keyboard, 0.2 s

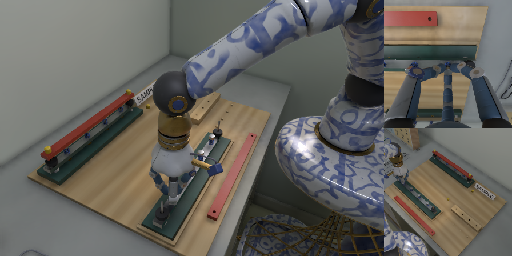R -14 485 398, 0 100 0, -82 0 -57, 11, tips 0 -14 145, 12 7 146, -12 7 146. Base. Camera 564, 4 61 79, 100 -6 0

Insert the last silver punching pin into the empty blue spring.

> x11 thumb 0 -9 5 index 11 7 7 middle -10 6 7
